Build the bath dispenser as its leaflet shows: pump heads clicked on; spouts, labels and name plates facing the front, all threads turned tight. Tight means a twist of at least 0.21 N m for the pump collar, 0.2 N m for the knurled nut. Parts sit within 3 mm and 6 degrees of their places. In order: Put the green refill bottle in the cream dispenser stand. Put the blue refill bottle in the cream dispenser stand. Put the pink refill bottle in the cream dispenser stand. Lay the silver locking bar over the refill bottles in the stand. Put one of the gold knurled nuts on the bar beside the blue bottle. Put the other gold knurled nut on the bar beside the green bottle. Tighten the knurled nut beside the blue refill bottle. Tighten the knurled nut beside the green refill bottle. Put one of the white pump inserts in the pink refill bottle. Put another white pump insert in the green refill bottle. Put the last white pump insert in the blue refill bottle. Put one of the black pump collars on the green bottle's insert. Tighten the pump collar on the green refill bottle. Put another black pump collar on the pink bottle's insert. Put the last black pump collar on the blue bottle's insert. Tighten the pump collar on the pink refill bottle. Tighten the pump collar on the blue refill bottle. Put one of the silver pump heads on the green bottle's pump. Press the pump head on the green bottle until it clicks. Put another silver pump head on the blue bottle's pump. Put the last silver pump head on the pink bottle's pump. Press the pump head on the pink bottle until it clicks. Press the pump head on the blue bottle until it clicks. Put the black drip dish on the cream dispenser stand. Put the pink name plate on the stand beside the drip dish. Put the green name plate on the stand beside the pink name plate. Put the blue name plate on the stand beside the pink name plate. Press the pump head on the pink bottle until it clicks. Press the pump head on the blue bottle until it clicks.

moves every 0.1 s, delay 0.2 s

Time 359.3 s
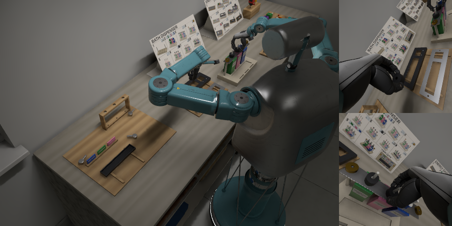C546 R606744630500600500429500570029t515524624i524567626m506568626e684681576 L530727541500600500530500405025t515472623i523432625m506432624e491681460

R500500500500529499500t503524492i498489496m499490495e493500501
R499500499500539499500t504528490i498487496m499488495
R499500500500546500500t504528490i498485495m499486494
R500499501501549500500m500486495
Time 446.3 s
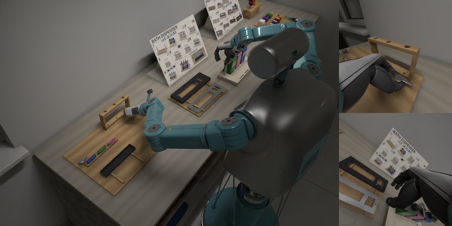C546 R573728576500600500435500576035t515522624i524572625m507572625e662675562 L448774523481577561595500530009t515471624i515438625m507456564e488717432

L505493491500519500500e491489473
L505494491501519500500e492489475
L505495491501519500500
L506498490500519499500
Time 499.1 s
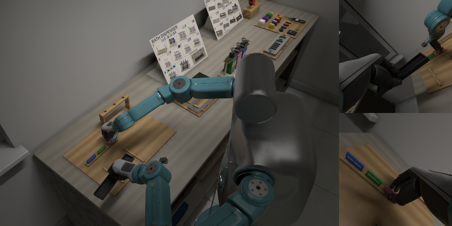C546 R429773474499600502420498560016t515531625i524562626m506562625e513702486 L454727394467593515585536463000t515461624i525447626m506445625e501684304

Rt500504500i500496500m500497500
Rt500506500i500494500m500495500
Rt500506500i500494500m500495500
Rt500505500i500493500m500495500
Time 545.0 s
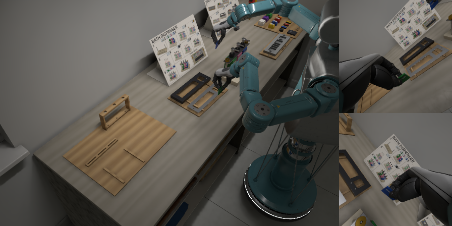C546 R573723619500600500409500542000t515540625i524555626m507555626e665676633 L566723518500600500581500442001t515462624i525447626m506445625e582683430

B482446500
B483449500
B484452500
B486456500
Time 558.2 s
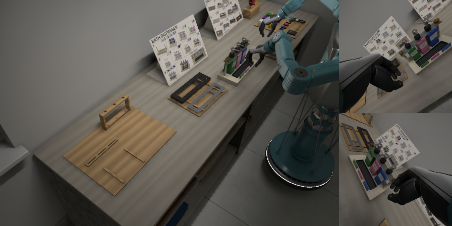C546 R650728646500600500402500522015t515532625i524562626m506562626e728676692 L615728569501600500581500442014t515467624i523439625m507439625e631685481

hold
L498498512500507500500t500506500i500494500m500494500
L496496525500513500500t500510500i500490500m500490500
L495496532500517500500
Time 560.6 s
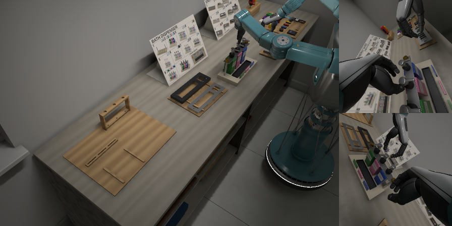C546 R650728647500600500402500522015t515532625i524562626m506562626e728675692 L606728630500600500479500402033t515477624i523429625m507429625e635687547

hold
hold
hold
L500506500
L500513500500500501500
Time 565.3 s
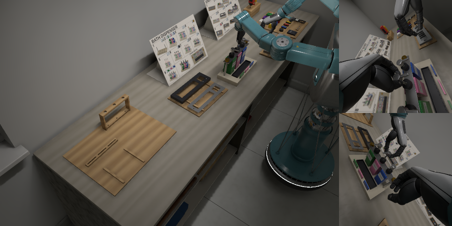C546 R650728647500600500403500522015t515532625i524562626m506562626e728675692 L606731631500600500479500402012t516466623i523438625m505439625e635689547

hold
hold
L500501500
L500502500
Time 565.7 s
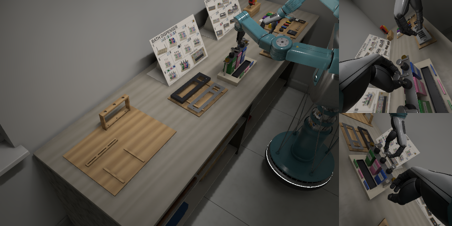C546 R650728647500600500402500522015t515532625i524562626m506562626e728675692 L606731630500600500479500402012t516466623i523438625m505439625e635689547

hold
hold
hold
hold
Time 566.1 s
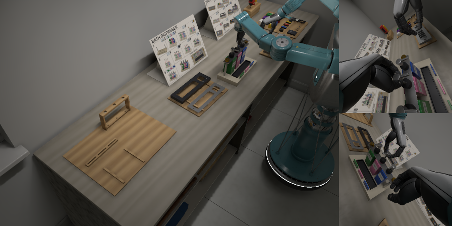C546 R650728647500600500402500522015t515532625i524562626m506562626e728675692 L606732630500600500479500402012t516466623i523438625m505439625e635689547

hold
hold
hold
L499501499503495498500
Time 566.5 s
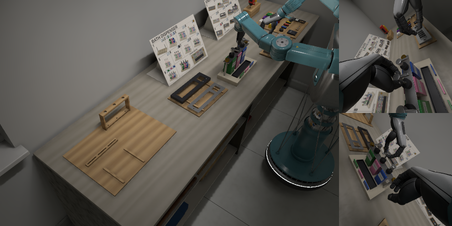C546 R650728647500600500402500522015t515532625i524562626m506562626e728675692 L606732631500600500479500402012t516466623i523438625m505439625e635690547

L499502498505491496500
L499502498504493496500
L500501499
hold
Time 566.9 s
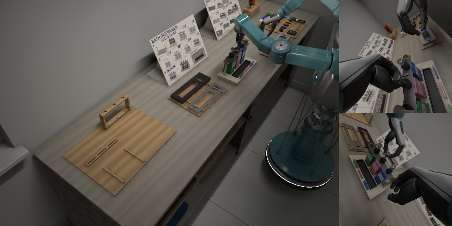C546 R650728647500600500402500522015t515532625i524562626m506562626e728675692 L606732630503600504487505401012t516466623i523438625m505439625e633691543

hold
L498499501499503499500
L498499501499506498500
L499499501499505499500
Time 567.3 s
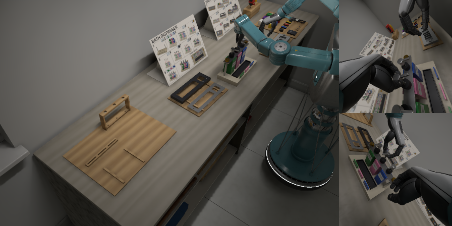C546 R650728647500600500402500522015t515532625i524562626m506562626e728675692 L606732630504600505487505401012t516466623i523438625m505439625e632692542

hold
hold
L500500500
hold
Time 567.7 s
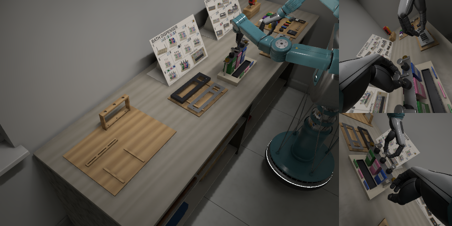C546 R650728647500600500402500522015t515532625i524562626m506562626e728675692 L606732630506600504482505402012t516466623i523438625m505439625e635691547

hold
Lt501476490
hold
hold
L500499500
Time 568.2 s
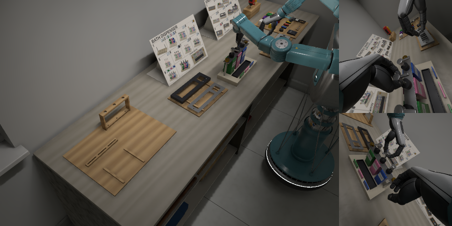C546 R650728647500600500402500522015t515532625i524562626m506562626e728675692 L606732630506600504482504402012t516466623i523438625m505439625e635691547

hold
hold
hold
L500500499501502503500
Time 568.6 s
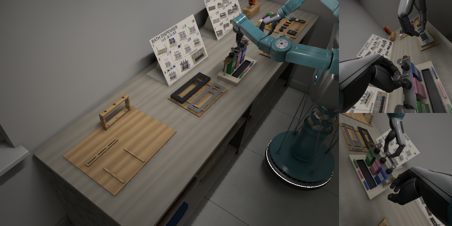C546 R650728647500600500402500522015t515532625i524562626m506562626e728675692 L606732630506600504482504402012t515466623i523438625m505439625e635691547

L500501499502503505500
L501501499e496500491
hold
L500500500
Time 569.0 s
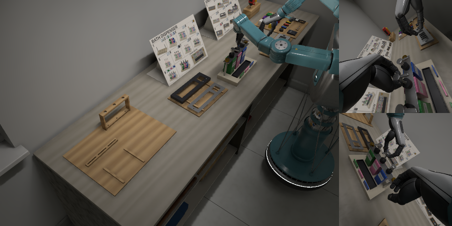C546 R650728647500600500402500522015t515532625i524562626m506562626e728675692 L606732630501600505479505402012t515466623i523438625m505439625e634691545

L500500500500500500500
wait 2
L500501500
hold
L500502500
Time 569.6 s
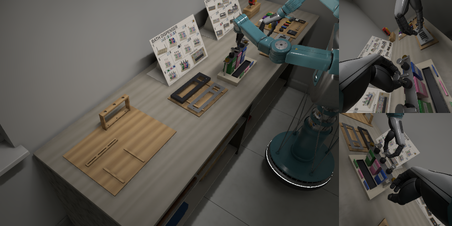C546 R650728647500600500402500522015t515532625i524562626m506562626e728675692 L606732630501600505479505402012t515466623i523438625m505439625e633691544

L500504500
L500505501
L500505501
L500505500
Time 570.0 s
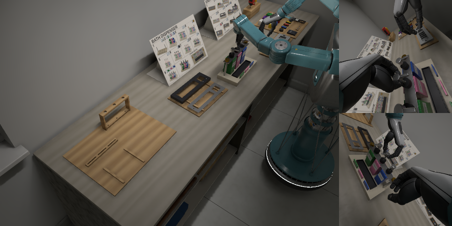C546 R650728647500600500402500522015t515532625i524562626m506562626e728675692 L606733630501600505479505402012t515466623i523438625m505439625e633692544

L500506500
hold
L500503500
L500500500
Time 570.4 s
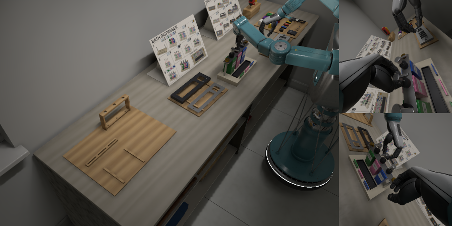C546 R650728647500600500402500522015t515532625i524562626m506562626e728675692 L606735630501600506479506402012t515466623i523438625m505439625e633693544

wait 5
Lt500488496i499507498m500506498
Lt501500500i500501500m500501500
Lt500501500i500499500m500499500
Lt500501500i500498500m500498500
Lt500501500i500498500m500498500
Lt500502500i500497500m500497500
Lt500508500i500493500m500493500
Lm501494500
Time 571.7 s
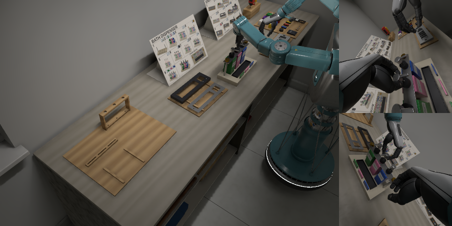C546 R650728647500600500402500522015t515532625i524562626m506562626e728675692 L606735630501600505479505402018t515469624i523435625m505437625e633693544

Li500497500
hold
hold
hold
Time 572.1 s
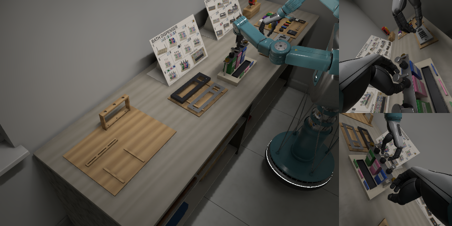C546 R650728647500600500402500522015t515532625i524562626m506562626e728675692 L606735630501600505479505402031t515476624i523430625m506430625e633693544

L500494499
L500484499499500500500
L498482494498500500500
L497490485496500501500
L497498483496500501500
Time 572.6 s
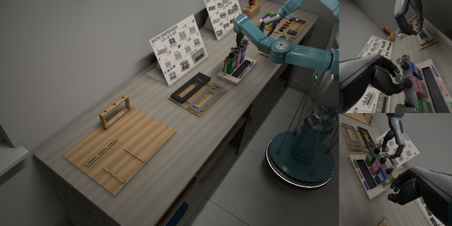C546 R650728647500600500402500522015t515532625i524562626m506562626e728675692 L606731630501600504479505402031t515476624i523430625m506430625e633691544

hold
L500500498499500500500
hold
hold
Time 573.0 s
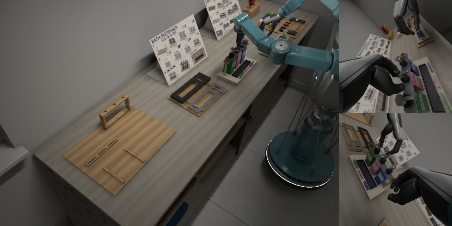C546 R650728647500600500402500522015t515532625i524562626m506562626e728675692 L604730624500600500479500402031t515476624i523430625m506430625e631690540

L499501500
L500504500
L500507500
L500508500
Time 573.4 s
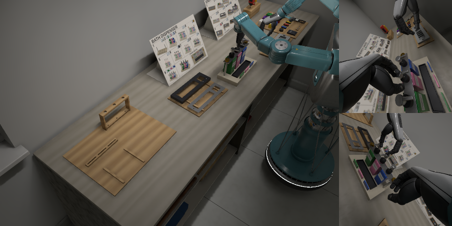C546 R650728647500600500402500522015t515532625i524562626m506562626e728675692 L604730625500600500479500402031t515476624i523430625m506430625e631689540

L500511500t500500501
L500513500i501499501m500498501
L499515499
L499517499i501496502m500495502
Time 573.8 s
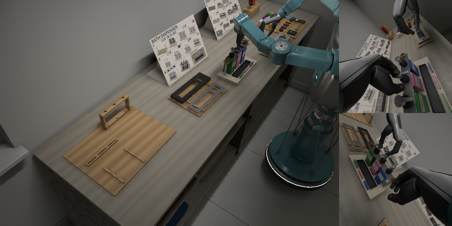C546 R651728647500600500402500522015t515532625i524562626m506562626e728675692 L605731625500600501479501402028t515476624i523433624m506433624e631690540

L499518499i501495502m500494503
Li501494502m500493503
Li501493502m501492503
L499518498i501492502m501492503
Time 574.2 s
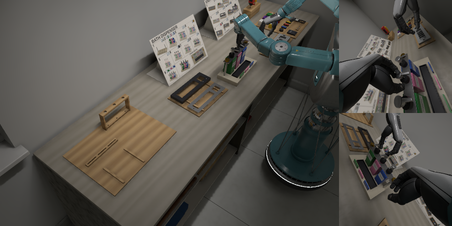C546 R651728646500600500402500522015t515532625i524562626m506562626e728675692 L605731625500600503479503402027t515476625i523434624m506434624e631691540

Li501492502m501492503
Lm501492503
L499519499i501492503m501492504
L500523499
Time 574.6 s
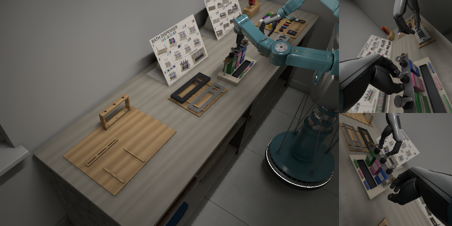C546 R651728646500600500402500522015t515532625i524562626m506562626e728675692 L605731625500600503479503402029t515476625i524432625m506432624e631691540

L500524499i501492502m500492503
hold
L500524500i501491502m500491503
L500524500495500500500i501490502
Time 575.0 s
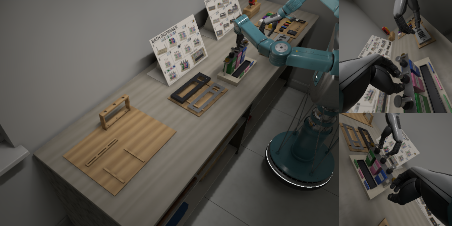C546 R651728646500600500402500522015t515532625i524562626m506562626e728675692 L605731625500600504480504402029t515476625i524432625m507431625e631692539

L500524501
Li501489502
L500524501m500490504
Li501488502
Li502487502m501489504
hold
Li502486502m501488504
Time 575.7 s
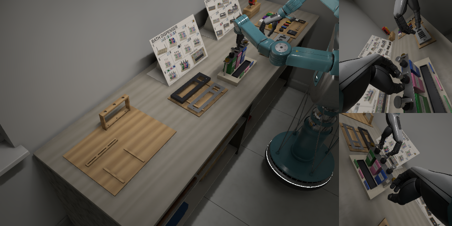C546 R651728646500600500402500522015t515532625i524562626m506562626e728675692 L605731625500600504480504402029t515476625i524433625m506432625e631692540

hold
L500524501i502485502m500487504
hold
Li502484502
L500517501m500486504
L500505501i502483502
L500488502496499500500
L501469502497498500500i501490501
L501461492499493500500i499508499m500503499
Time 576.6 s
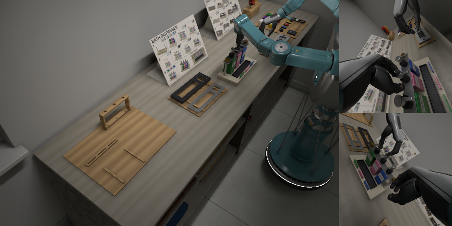C546 R651728646500600500402500522015t515532625i524562626m506562626e728676692 L604731625500600502480502402034t515476625i524425626m506428626e631691540

L501472478499487500500i498513499m500510498e489486467
L500487468499483500500i498512499m500511497e487493452
L501497464500482500500i499506499e489499448
L503504463500482500500e492501451
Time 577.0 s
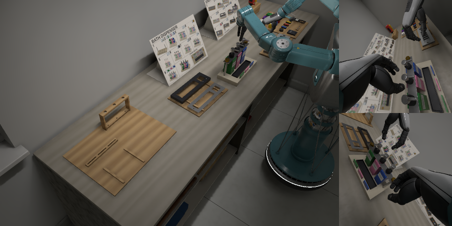C546 R651728647500600500402500522015t515532625i524562626m506562626e728675692 L605718621500600500490500401038t515476625i525424626m506423627e629684535

L503507463500482499500
L502508464500482499500
L501510465500482499500
L502510465500482499500
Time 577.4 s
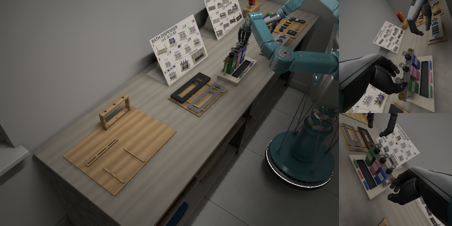C546 R650728647500600500402500522015t515532625i524562626m506562626e728676692 L605718606499600500517500401031t515476625i524430625m506430625e625684514

L502511464500482500500
L501512464499482500500
L501512465499481499500
L501512467500482499500e509500471
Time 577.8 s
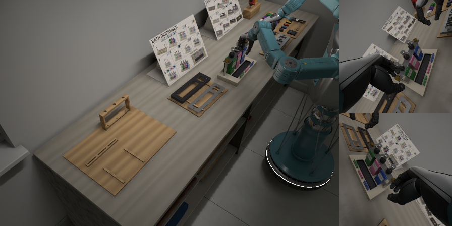C546 R650728647500600500402500522015t515532625i524562626m506562626e728676692 L606722590500600500542501409031t515476625i524430625m506430625e626686497

L501511470500484500500
L501508478500489500500
L501505490
L500502498499499500500
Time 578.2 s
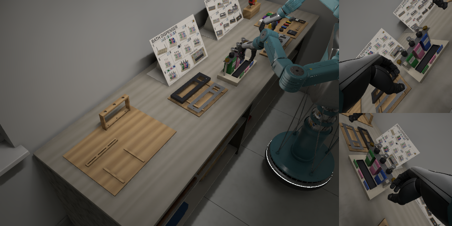C546 R650728647500600500402500522015t515532625i524562626m506562626e728675692 L606727576500600500564500424031t515476625i524430625m506430625e630686485

hold
hold
B501497502
B505488508
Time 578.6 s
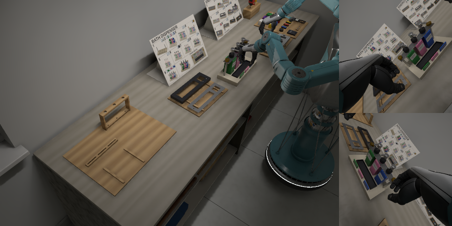C546 R650728647500600500402500522015t515532625i524562626m506562626e728675692 L606728574500600500568500427031t515476625i524430625m506430625e631687483

B511475516
B517462524
B521453530
B524448534
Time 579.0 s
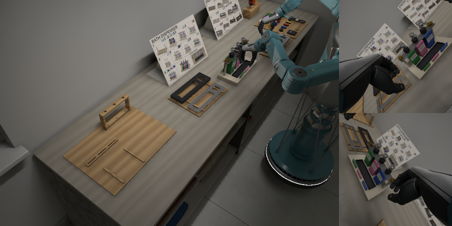C546 R648728649500600500402500520015t515532625i524562626m506562626e725675697 L606728575500600500570500428031t515476625i524430625m506430625e633687486

B525447535
B523450533
B520455529
B516464524
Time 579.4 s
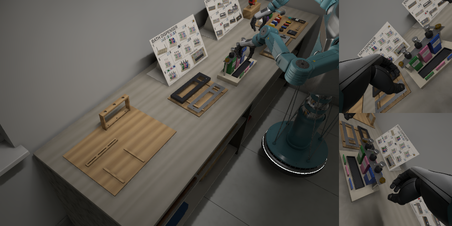C546 R639728665500600500400500510015t515532625i524562626m506562626e710675719 L604728587500600500576500435031t515476625i524430625m506430625e640687500

B511475517
B505489508
hold
hold
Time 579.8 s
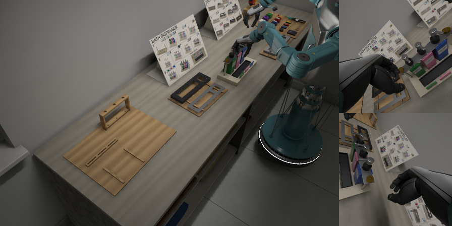C546 R631728675500600500400500502015t515532625i524562626m506562626e698675735 L602728595500600499581500441031t515476625i524430625m506430625e645687511

hold
hold
hold
hold
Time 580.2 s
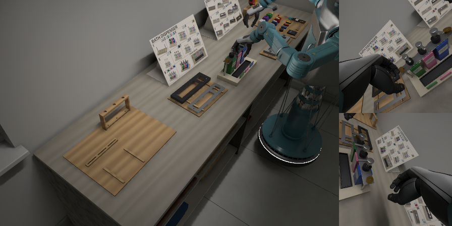C546 R631728675500600500400500502015t515532625i524562626m506562626e698675735 L602728594500600500581500442031t515476625i524430625m506430625e645687511

R495496487500495500500i500499500
R488493474500490500500t500495500i500505500m500505500
R482491462500486500500t500491500i500509500m500509500
R479490454500483501500
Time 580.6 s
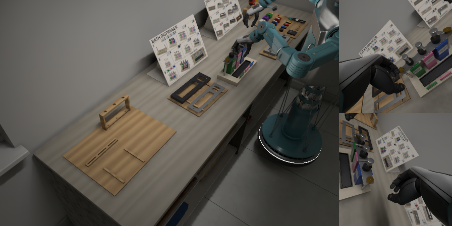C546 R630727673500600500400500499015t515532625i524562626m506562626e697675734 L602728594500600500581500442031t515476625i524430625m506430625e645687511

R478492451500481501500
R479497453500481500500
R484508465499485500500
R491516479499491501500e488508488
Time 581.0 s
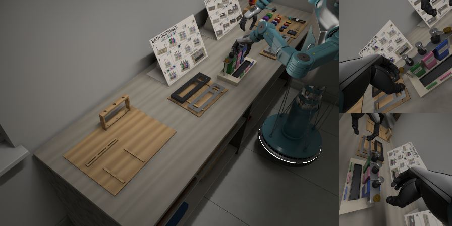C546 R621724655500600500403500476031t515524625i524570626m507570626e684673724 L602728594500600500581500442031t515476625i524430625m506430625e645687511

R496514491499496501500e495504495
Re499501499
hold
R501500501500500500500
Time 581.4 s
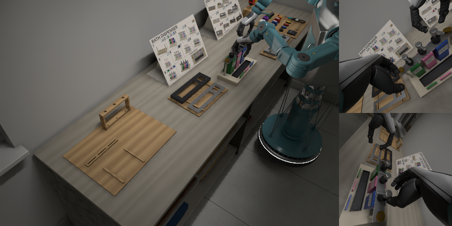C546 R617728645500600500408500461032t515523625i524571626m507570626e677675717 L602728595500600500581500442031t515476625i524430625m506430625e645687511

Ri500499500m500499500
R500500500
R499499500
Rt500501500
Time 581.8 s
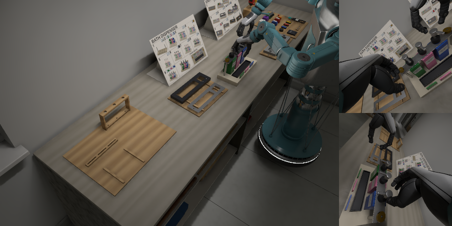C546 R617728645500600499408499461032t515523625i524570626m507570626e677675717 L602728594500600500581500442031t515476625i524430625m506430625e645687511

R501499500
R505499502
R509499504
R511503505501500500500
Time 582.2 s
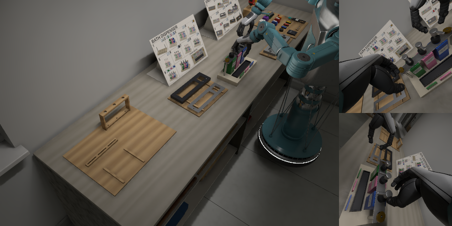C546 R617728645500600499408499461031t515524625i524570626m506570626e677675717 L602728594500600500581500442031t515476625i524430625m506430625e645687511

R511506505
R507505503
R502502501500500499500
hold
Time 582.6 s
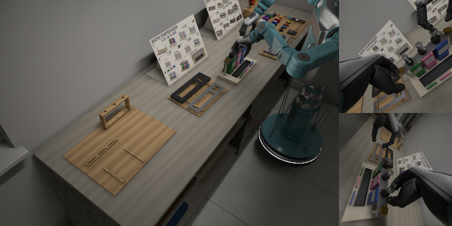C546 R621729647499600500408500461031t515524625i524570626m506570626e679675720 L602728594500600500581500442031t515476625i524430625m506430625e645687511

R500500500
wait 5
R500501500
R500504500
R500507499
